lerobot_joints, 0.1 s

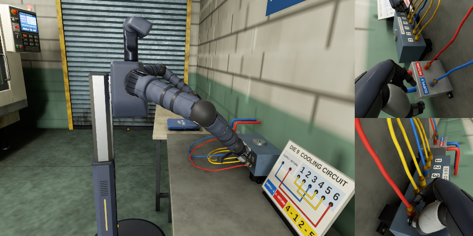R joints 72 54 -111 84 -9 2 33, 621 -281 937, 66 -13 -74, 20 98 0, 4, tips 10 33 124, 17 60 125, 7 45 63, -10 43 56, -22 42 51. L joints 100 50 -132 93 -16 6 52, 632 225 1044, 67 4 -74, -6 100 0, 19, tips 15 -23 124, 15 -71 126, 6 -44 74, -10 -40 66, -22 -39 59. Torso joints 846. Base. Camera -15 -1165 1459, 26 93 -27, 97 -26 3
{"right_j1.pos": 72.4, "right_j2.pos": 54.3, "right_j3.pos": -111.2, "right_j4.pos": 83.8, "right_j5.pos": -9.1, "right_j6.pos": 2.4, "right_j7.pos": 32.9, "right_grip.pos": 4, "right_thumb_x.pos": 9.7, "right_thumb_y.pos": 33.0, "right_thumb_z.pos": 124.0, "right_index_x.pos": 16.7, "right_index_y.pos": 59.5, "right_index_z.pos": 125.2, "right_middle_x.pos": 6.6, "right_middle_y.pos": 44.7, "right_middle_z.pos": 62.7, "right_ring_x.pos": -10.4, "right_ring_y.pos": 43.2, "right_ring_z.pos": 55.7, "right_little_x.pos": -21.9, "right_little_y.pos": 42.1, "right_little_z.pos": 50.7, "left_j1.pos": 99.6, "left_j2.pos": 50.0, "left_j3.pos": -131.6, "left_j4.pos": 92.6, "left_j5.pos": -15.8, "left_j6.pos": 5.6, "left_j7.pos": 51.6, "left_grip.pos": 20, "left_thumb_x.pos": 15.0, "left_thumb_y.pos": -22.9, "left_thumb_z.pos": 124.3, "left_index_x.pos": 15.3, "left_index_y.pos": -71.2, "left_index_z.pos": 125.5, "left_middle_x.pos": 6.2, "left_middle_y.pos": -43.6, "left_middle_z.pos": 73.9, "left_ring_x.pos": -9.9, "left_ring_y.pos": -39.9, "left_ring_z.pos": 66.2, "left_little_x.pos": -21.6, "left_little_y.pos": -38.9, "left_little_z.pos": 59.3, "t1.pos": 846.2, "forward.pos": 0.0, "left.pos": 0.0, "turn_left.pos": 0.0}

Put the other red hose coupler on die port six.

{"right_j1.pos": 72.4, "right_j2.pos": 53.9, "right_j3.pos": -111.2, "right_j4.pos": 82.9, "right_j5.pos": -9.0, "right_j6.pos": 2.9, "right_j7.pos": 32.9, "right_grip.pos": 0, "right_thumb_x.pos": 10.9, "right_thumb_y.pos": 56.9, "right_thumb_z.pos": 115.1, "right_index_x.pos": 19.8, "right_index_y.pos": 37.9, "right_index_z.pos": 115.2, "right_middle_x.pos": 6.6, "right_middle_y.pos": 44.8, "right_middle_z.pos": 62.6, "right_ring_x.pos": -10.6, "right_ring_y.pos": 42.8, "right_ring_z.pos": 55.6, "right_little_x.pos": -21.5, "right_little_y.pos": 42.1, "right_little_z.pos": 50.5, "left_j1.pos": 99.5, "left_j2.pos": 50.0, "left_j3.pos": -131.5, "left_j4.pos": 92.5, "left_j5.pos": -15.8, "left_j6.pos": 5.7, "left_j7.pos": 51.6, "left_grip.pos": 21, "left_thumb_x.pos": 15.1, "left_thumb_y.pos": -22.7, "left_thumb_z.pos": 124.3, "left_index_x.pos": 15.3, "left_index_y.pos": -70.8, "left_index_z.pos": 125.4, "left_middle_x.pos": 6.2, "left_middle_y.pos": -43.7, "left_middle_z.pos": 74.1, "left_ring_x.pos": -10.0, "left_ring_y.pos": -40.0, "left_ring_z.pos": 65.6, "left_little_x.pos": -21.0, "left_little_y.pos": -39.6, "left_little_z.pos": 59.1, "t1.pos": 846.2, "forward.pos": 0.1, "left.pos": 0.0, "turn_left.pos": 0.0}
